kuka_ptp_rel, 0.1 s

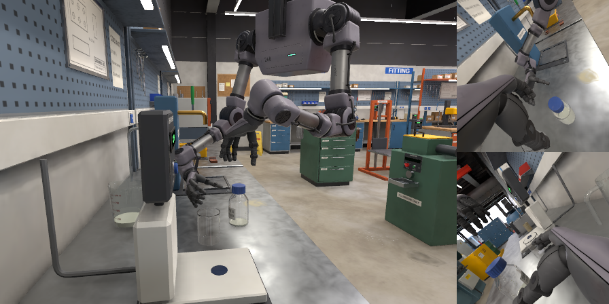R joints 10 3 54 89 -72 -34, 398 -42 107, -35 90 -28, 93 37 2, 96, tips 15 -12 123, 26 105 124, 5 106 125, -16 107 122, -40 102 103. L joints 5 8 100 -135 99 102, 387 112 246, 1 0 -100, -5 100 0, 78, tips 15 0 125, 25 -93 126, 5 -93 125, -15 -94 122, -37 -89 109. Torso joints 721. Base. Camera 961 738 414, -63 -76 -17, -77 64 0

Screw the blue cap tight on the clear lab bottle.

END
